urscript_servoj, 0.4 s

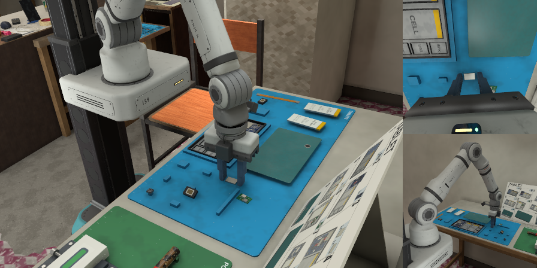R joints 19 42 105 0 33 -115, 559 -169 12, 0 0 -100, 99 11 0, 35. Torso joints 470. Base. Camera 944 -749 568, -53 66 -53, 80 60 -6
servoj([0.3252, 0.7378, 1.8377, -0.0018, 0.5685, -2.0069])
rq_move(174)
set_torso([0.470])
set_base([0.000, 0.000, 0.0000])

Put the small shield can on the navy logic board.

servoj([0.3257, 0.7316, 1.8384, -0.0020, 0.5742, -2.0075])
rq_move(205)
